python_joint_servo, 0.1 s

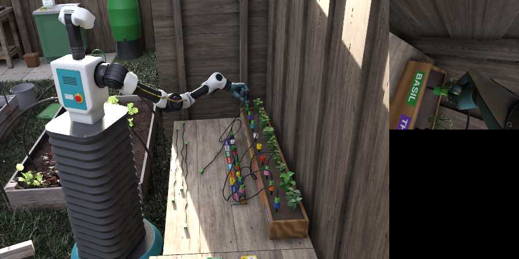R joints 40 29 52 -22 -52 -10, 566 -649 158, -15 -75 -64, 98 -19 0, 0, tips 16 40 124, 19 55 127, 6 45 63, -10 43 56, -22 41 51. Torso joints 420. Base. Camera -1388 -1251 1066, 80 39 -47, 41 -91 -6
arm.servo_j([0.700, 0.508, 0.902, -0.381, -0.902, -0.176])
arm.gripper.move(0.000)
arm.move_thumb(0.016, 0.040, 0.124)
arm.move_index(0.019, 0.055, 0.127)
arm.move_middle(0.006, 0.045, 0.063)
arm.move_ring(-0.010, 0.043, 0.056)
arm.move_little(-0.022, 0.041, 0.051)
torso.move(0.420)
base.move(0.000, 0.000, 0.000)

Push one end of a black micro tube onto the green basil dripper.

arm.servo_j([0.705, 0.503, 0.895, -0.385, -0.901, -0.175])
arm.gripper.move(0.004)
arm.move_thumb(0.015, 0.031, 0.124)
arm.move_index(0.017, 0.062, 0.126)
arm.move_middle(0.006, 0.045, 0.072)
arm.move_ring(-0.010, 0.041, 0.064)
arm.move_little(-0.021, 0.040, 0.057)
